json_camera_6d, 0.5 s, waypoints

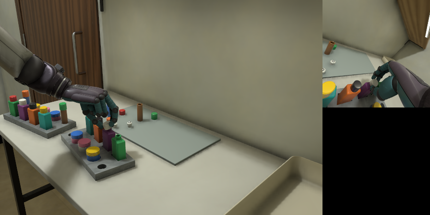R -151 41 799, 36 87 34, 93 -34 -12, 16, tips 16 30 124, 24 60 126, 6 61 125, -10 43 56, -22 42 51. Base. Camera 430, 1 -93 -37
{"arm": {"position": [-0.151, 0.041, 0.799], "rotation": [-0.008, -0.365, 0.931, 0.933, -0.338, -0.125], "gripper": 0.016, "thumb": [0.016, 0.030, 0.124], "index": [0.024, 0.060, 0.126], "middle": [0.006, 0.061, 0.125], "ring": [-0.010, 0.043, 0.056], "little": [-0.022, 0.042, 0.051]}, "base": [0.000, 0.000, 0.000]}

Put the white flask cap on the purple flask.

{"arm": {"position": [-0.147, 0.048, 0.800], "rotation": [0.001, -0.361, 0.932, 0.993, -0.107, -0.042], "gripper": 0.000, "thumb": [0.018, 0.040, 0.121], "index": [0.022, 0.054, 0.123], "middle": [0.006, 0.057, 0.124], "ring": [-0.010, 0.042, 0.056], "little": [-0.022, 0.042, 0.051]}, "base": [0.000, 0.000, 0.000]}
